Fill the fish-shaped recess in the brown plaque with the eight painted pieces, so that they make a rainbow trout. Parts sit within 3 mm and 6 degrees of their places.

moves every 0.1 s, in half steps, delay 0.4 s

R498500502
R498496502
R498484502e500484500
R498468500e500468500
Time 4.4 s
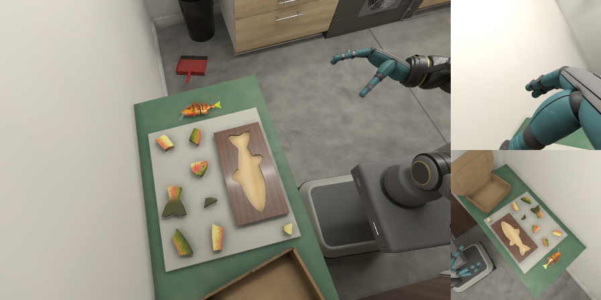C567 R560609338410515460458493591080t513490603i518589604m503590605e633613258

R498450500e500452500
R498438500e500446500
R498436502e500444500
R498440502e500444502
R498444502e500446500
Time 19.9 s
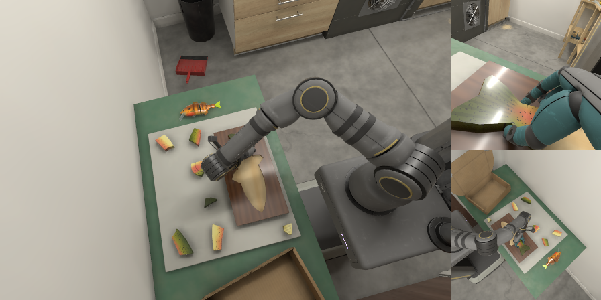C567 R502699336490587549598500521018t513518604i513561605m505538553e542618330

R486460473502470500500t500495500m500498506
R478468454504450500500i500502500m500499506e500470482
R469480439504434500500m500500505
R464486431506426503500m500500504
R462490428506422505500
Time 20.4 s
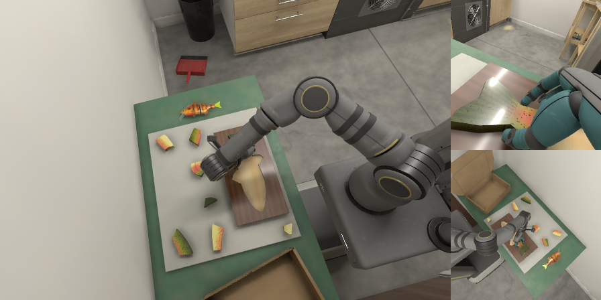C567 R501697335489587549597500523025t513513604i513565605m505538554e542616330

R462494426506418505500t500501500
R462496428504418504500e500476480
R462498428504420504500e501480486
R460500428502420504500e503482490
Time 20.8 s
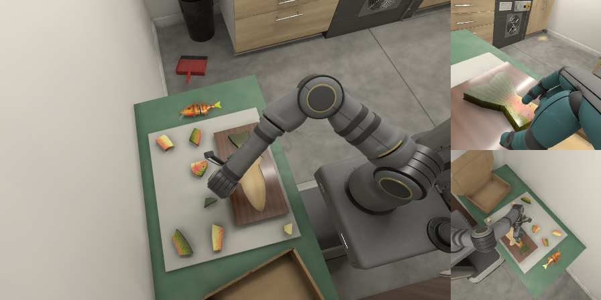C567 R496692326472585544584499554028t513511604i513567605m505536561e542611326

R460502430501420506500e505480490
R458504430501420506500e507482493
R458506432501420506500e508486497
R459508438499428506500e508490501
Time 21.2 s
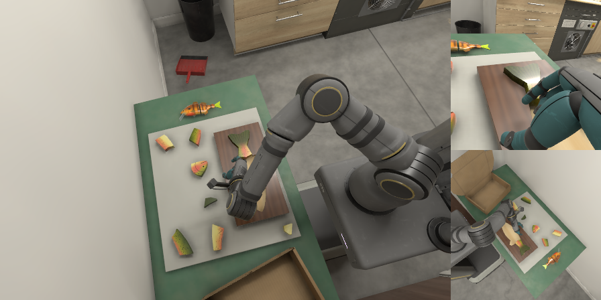C567 R490691315454583531554499584028t513511604i513567605m505536562e541606322

R463510446499436506500e506496505
R469514459498452504500
R476516472498466502500
R485512485498480502500
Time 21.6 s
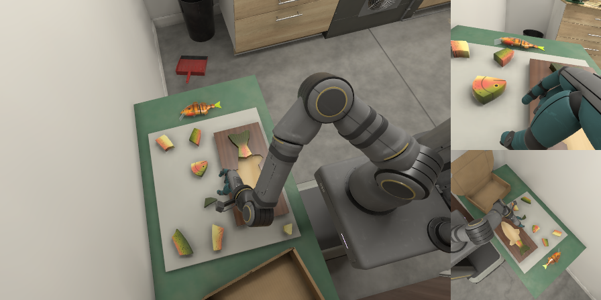C567 R481692300442581503504498600027t513512604i513567605m505536562e542603321

hold
hold
hold
R494510499t500503500i500497500
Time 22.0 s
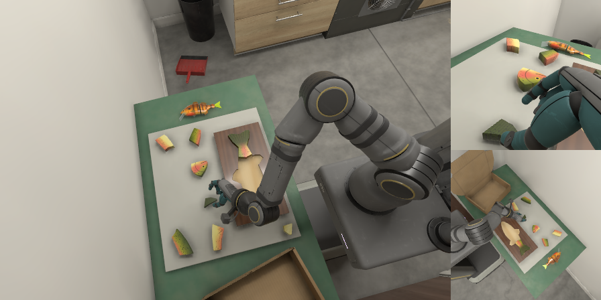C567 R476694291442580484472498596027t513512604i513567605m505536562e542603321

R488522499
R484532497t500509499i500491499m500500498
R484534499500502500500t500501500i500498500m500501500
R490530499t500507499i500493499m500500499
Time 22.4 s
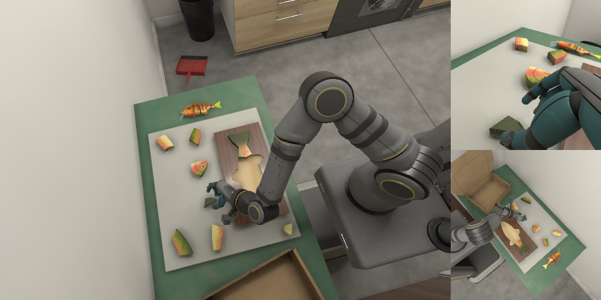C567 R475695290442579481467499595027t513512604i513567605m505536562e542604321

R496522500t500497501i500503501m500500501
R500512500
hold
Ri500502500
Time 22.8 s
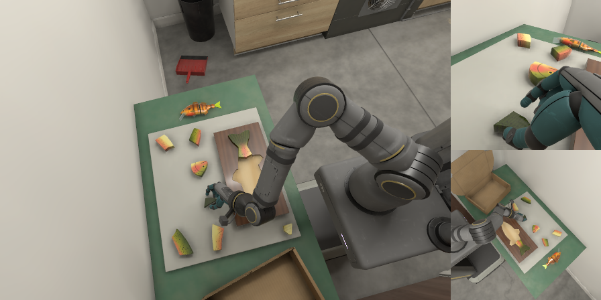C567 R473699290442579481468499595019t513517604i513561605m505536561e539608320

hold
hold
R500500500t500504500i500496500
R500502500t500510500i500490500
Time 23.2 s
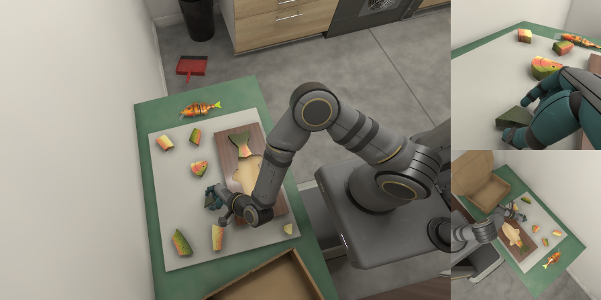C567 R472702290442579482468499595022t513515605i513564606m505536562e538610320

Rt500513500i500487500
Rt500505499i500496499
Rt500509498i501492498m500500498
Rt501513496i502488496m500500497
Rt501514496i502486496
R500498500m500500497
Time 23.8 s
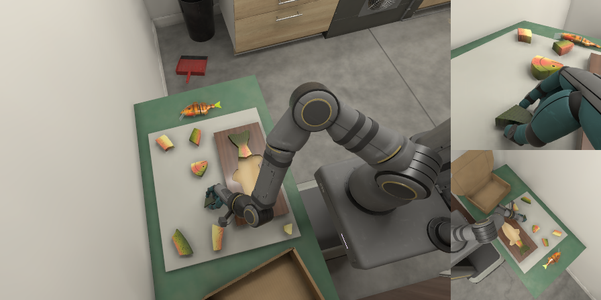C567 R473703290442579482468499595012t513522605i513556606m505536562e538610320

R500488500m500500497
R502476502500496500500
R507460511500486500500m500500497e530464521
R516452520500470500500
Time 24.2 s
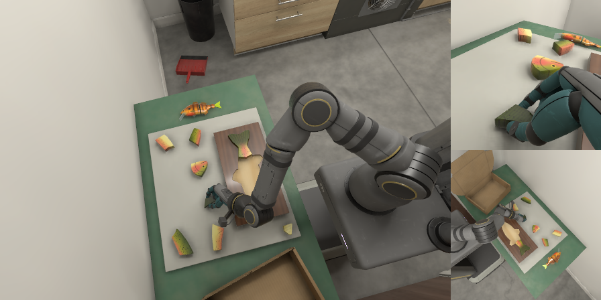C567 R473703290442579482468499595009t513524604i513555605m505536559e538610320

R529456531500452500500
R539464540500438500500m500500498
R546476544500430500500
R550484547500426500500e608472568
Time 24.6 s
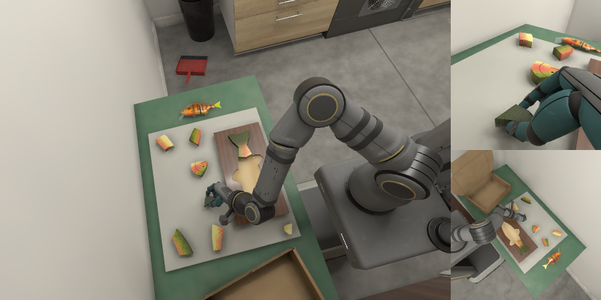C567 R473698290443579479464499593009t513524604i513555605m506537556e540607321

R550492545498424500500e612500578
R550496547498424498500m500501499e617528589
R550502547500424498500
R548506546500426500500
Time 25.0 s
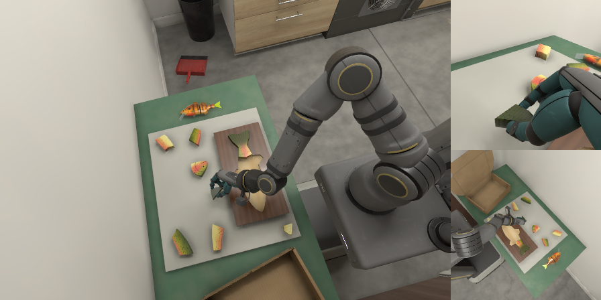C567 R480692296453579461434498575009t513524604i513555605m506537554e554597329

R542512544500432500500
R535516539500442500500
R524520528500456500500
R515524517498470502500
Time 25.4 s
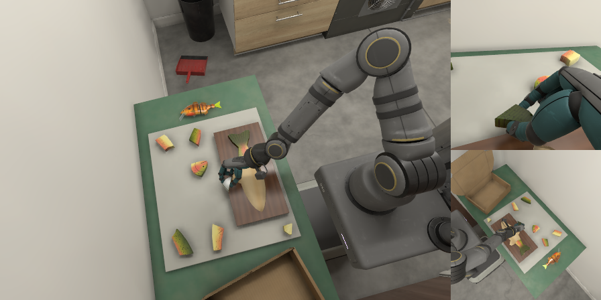C567 R489692303476580445408499539009t513524604i513555605m506537553e572599343

R507518509498484500500
hold
hold
hold
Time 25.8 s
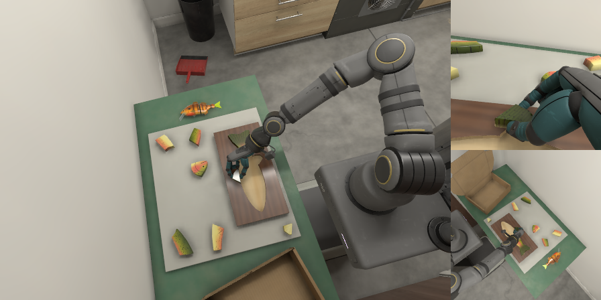C567 R496695309495580440400499507009t513524604i513555605m506538553e588615354

R498500500500500500500
hold
R500502500500502500500
R504504500502506500500
R506508501502508500500
R504510502
R498510502
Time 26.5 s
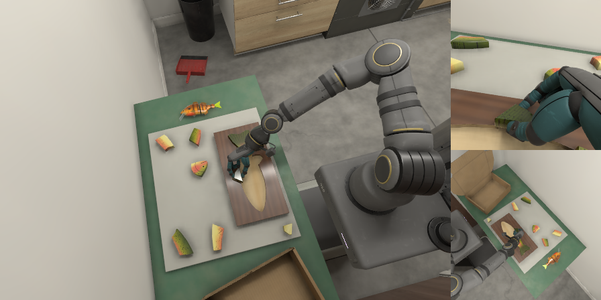C567 R497696310498579439400499502009t513524604i513555605m506538553e589621355

R494510501
R488508501
R486506501
R486504501
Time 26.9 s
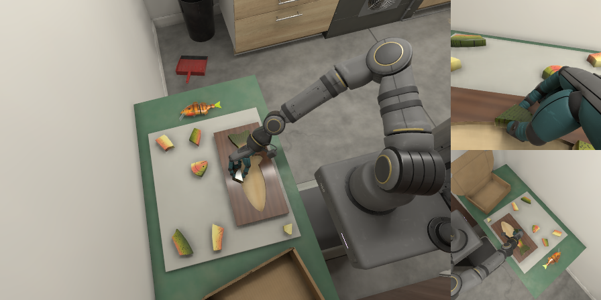C567 R497697310496580440400499506009t513524604i513555605m506538553e590620355

R490504499
R494502499
hold
hold
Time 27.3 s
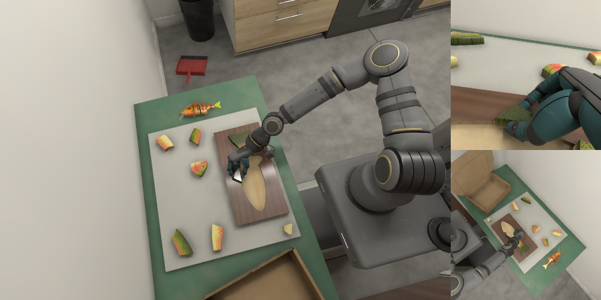C567 R496699311496580440400499506009t513524604i513555605m506538553e588621355

R498502500t501509498i501493498
R500504500t500502500i500499500
Rt500499500i500501500
Rt500499500i500502500
